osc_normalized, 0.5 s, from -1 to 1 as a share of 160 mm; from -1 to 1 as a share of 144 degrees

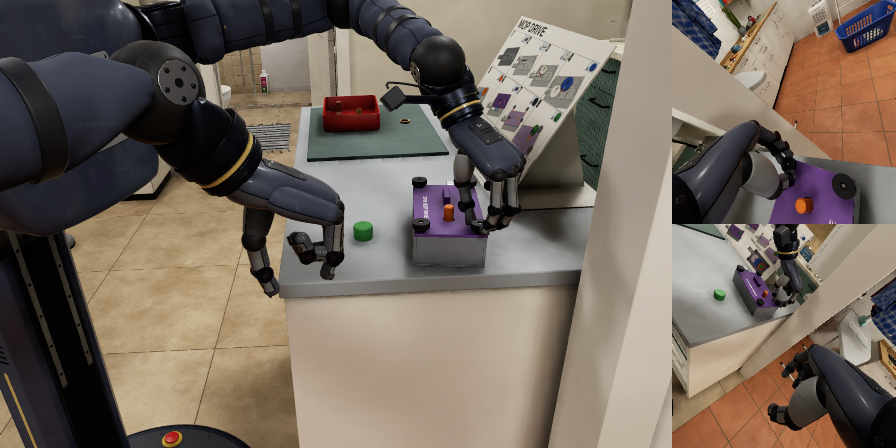R 452 -107 1006, 0 0 -100, 69 72 0, 27, tips 15 17 124, 15 75 125, 6 43 74, -10 41 66, -21 39 59. L 591 175 950, 0 1 -100, -85 52 1, 15, tips 16 -31 124, 24 -62 126, 6 -61 125, -10 -41 58, -21 -40 53. Base. Camera 656 -509 1286, -34 83 -45, 93 36 -4

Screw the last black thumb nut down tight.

[0.000, 0.000, 0.000, 0.000, 0.000, 0.000, 0.45, 0.000, 0.000, 0.000, 0.000, 0.000, 0.000, 0.000, 0.000, 0.000, 0.000, 0.000, 0.000, 0.000, 0.000, 0.000, 0.011, 0.002, 0.007, 0.001, -0.002, -0.272, 0.99, -0.008, 0.007, 0.003, 0.000, 0.000, 0.000, 0.001, -0.007, 0.004, -0.002, -0.012, -0.014, -0.003, -0.006, -0.005, 0.000, 0.000, 0.000]
